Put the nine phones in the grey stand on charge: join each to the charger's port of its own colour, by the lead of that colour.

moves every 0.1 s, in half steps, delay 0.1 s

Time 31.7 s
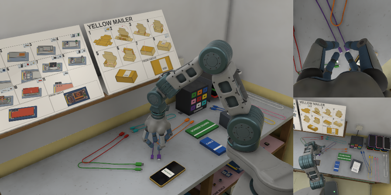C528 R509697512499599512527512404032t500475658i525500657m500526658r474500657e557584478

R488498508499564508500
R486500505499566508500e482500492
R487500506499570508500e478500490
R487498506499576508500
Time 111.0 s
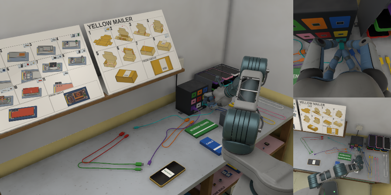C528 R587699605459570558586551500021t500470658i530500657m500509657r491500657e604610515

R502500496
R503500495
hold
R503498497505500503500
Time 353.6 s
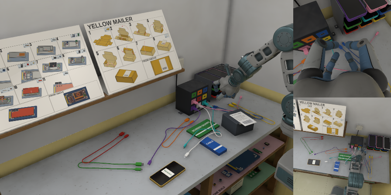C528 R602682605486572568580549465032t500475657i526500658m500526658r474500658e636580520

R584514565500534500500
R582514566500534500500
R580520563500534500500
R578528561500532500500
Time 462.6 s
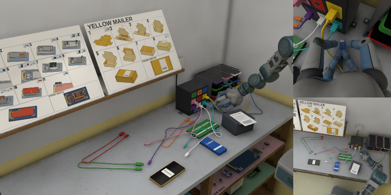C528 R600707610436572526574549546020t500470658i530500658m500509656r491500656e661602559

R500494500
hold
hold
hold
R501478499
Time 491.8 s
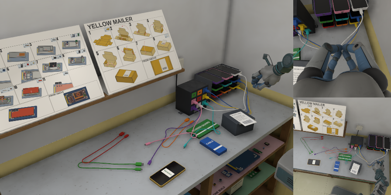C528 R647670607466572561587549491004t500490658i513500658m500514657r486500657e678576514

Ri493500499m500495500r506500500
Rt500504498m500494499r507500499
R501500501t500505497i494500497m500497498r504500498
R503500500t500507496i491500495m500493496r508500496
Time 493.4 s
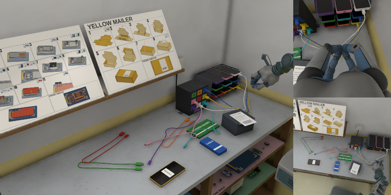C528 R645670606465572560587549492001t500491658i512500659m500510658r488500658e677576514

R514500504500504500500 B500500509
R517500504 B500500509
R520500504500504500500i494500496 B500500510
R521500506500504500500m500494497 B500500511
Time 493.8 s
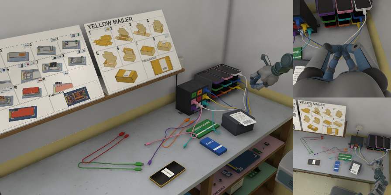C528 R644670606465572560587549492001t500491658i512500658m500510658r488500658e676576514

R521500506500504500500 B500500511
R521498506500504500500t500504498r505500497 B500500511
R524498506500504500500i494500497 B500500512
R524500506500504500500 B500500513
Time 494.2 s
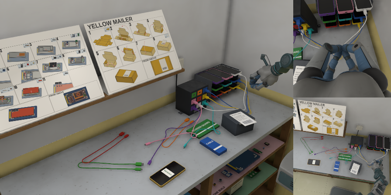C528 R644670606464572559587549492001t500491658i512500658m500510658r488500658e676576514

R527500506500506500500 B500500514
R527500506500506500500 B500500514
R527500506500506500500t500503498 B500500514
R531500508500506500500r505500497 B500500515
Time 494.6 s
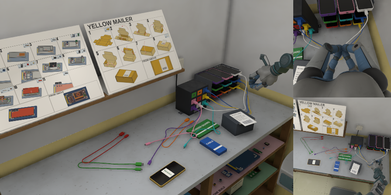C528 R643670606464572559587549493001t500491658i512500658m500510658r488500658e675576514

R534500508500506500500 B500500515
R532500506500506500500 B500500516
R531500508500506500500i495500497m500495497 B500500516
R532500509500506500500 B500500517
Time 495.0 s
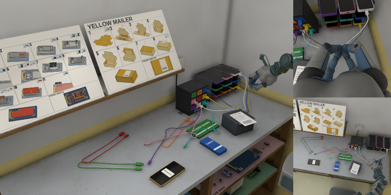C528 R642670605464572559587549493001t500490657i512500658m500510658r488500658e674576514

R535500509500506500500 B500500517
R536500508500506500500 B500500518
R536500508500506500500 B500500518
R538500509500508500500t500499500i499500500m500497500r502500500 B500500519
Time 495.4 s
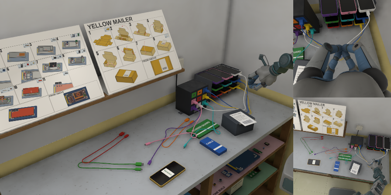C528 R641670605463572559587549494001t500490657i512500658m500510657r488500658e673576514

R538500509500508500500 B500500519
R539500508500508500500i499500500m500496500 B500500519
R541500510500508500500r504500499 B500500519
R542500511500508500500e521500503 B500500520
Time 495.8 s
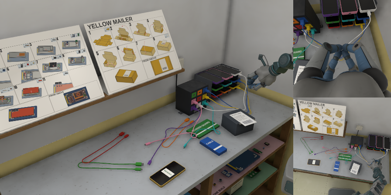C528 R640670605463572559587549494002t500489658i513500658m500510659r487500659e672576514

R542500511500508500500i497500499 B500500521
R543500510500508500500t500499498i499500497m500495497r503500497 B500500521
R542500511501508499500t500500498i497500497m500493496r505500496 B500500521
R543500513501508499500i497500497 B500500521
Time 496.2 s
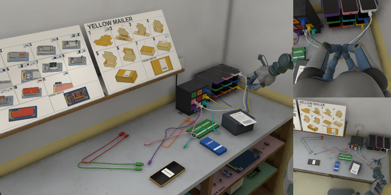C528 R640670605463572558587549495002t500488657i514500658m500509659r487500658e672576514

R545500511500508500500t500506496i488500493m500485491r513500492 B500500522
R547500511500510500500t500519487i470500477m500467474r531500476 B500500522
R546500510500510500500t500514490i475500483m500473480r526500482 B500500522
R546500513500508500500t500507496i485500491m500482488r516500490 B500500523
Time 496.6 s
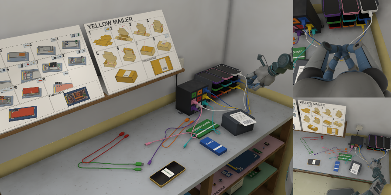C528 R639670605463572559587549495000t500491654i511500655m500507657r489500656e670576514

R547500511500508500500t500499500i495500497m500492495r506500496 B500500523
R547500511500510500500t500496502i501500500m500497498r501500499 B500500523
R549500513500510500500m500497498r501500499 B500500523
R549500513500510500500 B500500524
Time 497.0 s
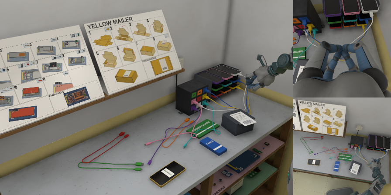C528 R638670604462572558587549496001t500489655i513500656m500508657r487500656e669576513

R549500513500510500500t500505497i490500494m500488492r511500493 B500500524
R549498513500510500500t500519488i471500479m500469476r530500478 B500500524
R552498513500510500500t500530477i458500460m500456456r542500459 B500500524
R553500515500510500500t500524482i464500467m500461463r537500466 B500500524
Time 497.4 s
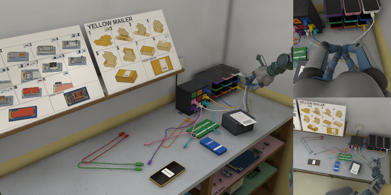C528 R637670604462572558587549496000t500491653i511500654m500507656r489500655e668576513

R552500513500510500500t500517488i472500476m500468473r530500475 B500500524
R550500514500510500500t500511493i479500484m500475481r522500483 B500500524
R550500514500510500500t500506497i487500491m500483488r514500490 B500500525
R552500513500510500500t500501500i495500497m500492495r506500496 B500500525
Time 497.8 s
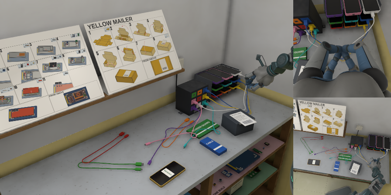C528 R637670604462572558587550496000t500492653i512500654m500507655r488500654e667576513

R552500513500510500500t500495503i503500502m500501500r498500501 B500500525
R553500515499510499500i502500501 B500500524
R553500515499510499500 B500500524
R553500515501510499500t500505498i491500495m500490494r509500495 B500500525
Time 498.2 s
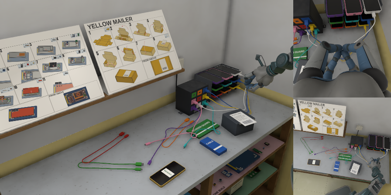C528 R636670604462572557587549496002t500488655i515500655m500509656r486500655e666577513

R552500513501510499500t500520487i472500479m500471477r528500478 B500500525
R552500513500510500500t500531477i460500461m500459458r541500460 B500500525
R553500515500510500500i462500463r538500462 B500500525
R553500515500510500500t500521485i469500473m500467469r532500472 B500500525
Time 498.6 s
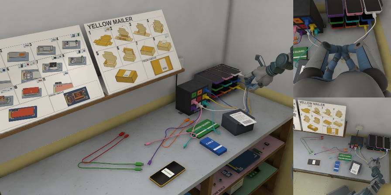C528 R636670604461572557587549497000t500492653i511500652m500506654r489500653e665577513

R553500515500510500500t500516489i476500481m500473478r525500480 B500500524
R553500515500510500500t500510494i482500488m500480486r519500488 B500500524
R553500515500510500500t500505497i490500494m500487492r511500493e527500503 B500500525
R550500514500510500500t500499501i498500500m500496498r503500499 B500500525
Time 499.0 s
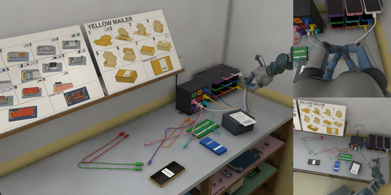C528 R636670604461572557587549497000t500492653i511500653m500507654r489500653e664577513

R552498513500510500500t500496502i503500502m500501501r498500502 B500500524
R552500513500510500500t500497502 B500500524
R553500515500510500500i501500501 B500500524
R550500514500510500500t500506497i491500495m500490494r510500494 B500500524
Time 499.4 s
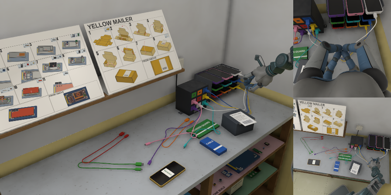C528 R635670604461572557587549497002t500488655i515500655m500509656r485500655e665577512

R550500514500510500500t500520488i472500480m500472478r529500479 B500500523
R550500514500510500500t500530477i459500461m500459458r541500460 B500500523
R550500514500510500500t500524482i466500469m500464466r535500468 B500500523
R549500513500510500500t500518487i473500478m500471475r528500477 B500500523
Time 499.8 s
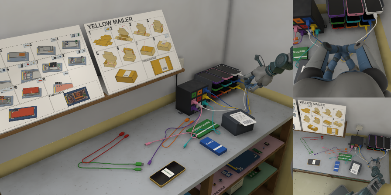C528 R635670604461572557587549497000t500493653i511500652m500506654r489500653e664578512

R549500513501510499500t500512492i480500486m500478483r521500485 B500500523
R549498513501510499500t500507496i487500492m500485490r514500491 B500500523
R547498514500510500500t500501500i495500498m500493497r506500498 B500500522
R547500514500508500500t500496502i502500502m500501501r499500502 B500500522
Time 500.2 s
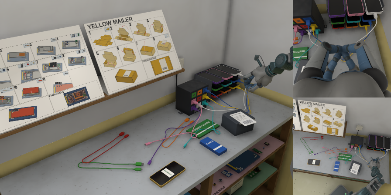C528 R635670603461572558587549498000t500492654i512500653m500507654r488500653e663578512

R549500513500508500500t500496502i502500502m500500501 B500500522
R547500511500510500500 B500500521
R546500513500510500500t500506497i491500495m500490494r510500494 B500500521
R547500514500510500500t500520488i472500480m500471478r529500479 B500500521
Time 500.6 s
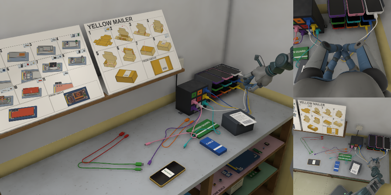C528 R635670603461572557587549498002t500488656i515500655m500509656r486500656e662578511

R544500514500508500500t500530477i459500461m500459458r541500460 B500500520
R542500511500508500500t500524482i465500469m500464466r536500468 B500500519
R542500511500508500500t500518488i472500478m500470475r529500477 B500500520
R543500513500508500500t500512492i480500485m500477483r522500484 B500500520
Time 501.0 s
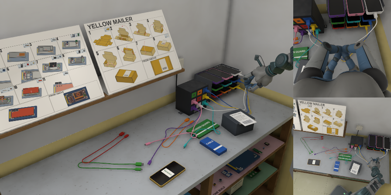C528 R635670603461572557587549498000t500493653i511500652m500506654r489500653e662578511

R540500512500508500500t500507496i487500492m500485490r514500491 B500500519
R540500512500508500500t500501499i495500497m500493496r506500497 B500500518
R539500511500508500500t500496502i502500502m500500501r499500501 B500500518
R539500511500508500500m500500501r500500501 B500500517
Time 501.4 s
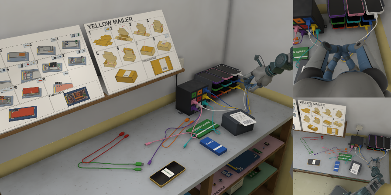C528 R635670604461572557587549498000t500491654i513500653m500507655r487500654e662579511

R539500511500508500500 B500500517
R539500511500508500500t500505498i491500495m500490494r510500495 B500500517
R535500509500506500500t500519488i472500479m500471477r529500479 B500500516
R535498509501506499500t500529477i459500461m500459458r541500460 B500500515
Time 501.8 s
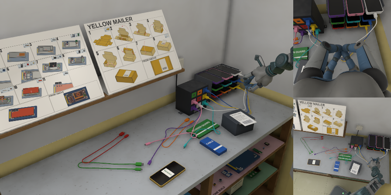C528 R635670604461572557587550497000t500490655i513500654m500507655r487500655e661579511

R536498511501508499500t500524482i465500469m500464466r536500468 B500500515
R533500511500508500500t500517488i472500478m500470475r529500477e518500503 B500500515
R529500509500506500500t500512493i479500486m500477483r522500485 B500500514
R532500509500506500500t500506496i487500492m500484490r515500491 B500500514
